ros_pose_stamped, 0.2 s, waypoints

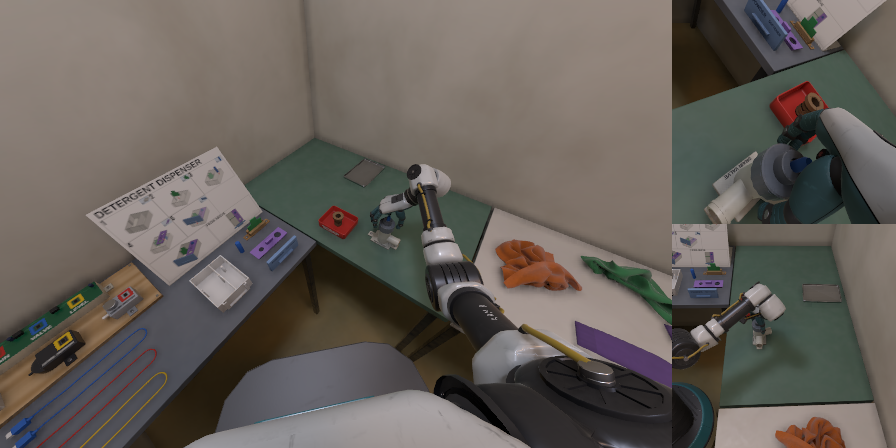R 547 -288 96, 0 -1 -100, 36 93 -1, 65, tips 15 7 124, 24 86 126, 7 87 125, -10 41 66, -21 39 60. Base. Camera 71 -18 719, 63 -11 -77, -17 -98 0
pose: {position: {x: 0.5472, y: -0.2876, z: 0.0956}, orientation: {x: -0.184, y: -0.983, z: 0.005, w: 0.001}}
gripper: {position: 0.0648}
thumb: {thumb_x: 0.0146, thumb_y: 0.0067, thumb_z: 0.1244}
index: {index_x: 0.0238, index_y: 0.0862, index_z: 0.1258}
middle: {middle_x: 0.0067, middle_y: 0.0869, middle_z: 0.1254}
ring: {ring_x: -0.0098, ring_y: 0.0406, ring_z: 0.0656}
little: {little_x: -0.0215, little_y: 0.0392, little_z: 0.0596}
base: {forward: 0.0000, left: 0.0000, turn_left: 0.000}

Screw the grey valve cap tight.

pose: {position: {x: 0.5471, y: -0.2870, z: 0.0965}, orientation: {x: -0.058, y: -0.998, z: 0.000, w: 0.001}}
gripper: {position: 0.0469}
thumb: {thumb_x: 0.0146, thumb_y: 0.0187, thumb_z: 0.1244}
index: {index_x: 0.0238, index_y: 0.0762, index_z: 0.1258}
middle: {middle_x: 0.0066, middle_y: 0.0749, middle_z: 0.1254}
ring: {ring_x: -0.0098, ring_y: 0.0406, ring_z: 0.0657}
little: {little_x: -0.0207, little_y: 0.0387, little_z: 0.0596}
base: {forward: -0.0001, left: 0.0000, turn_left: 0.000}
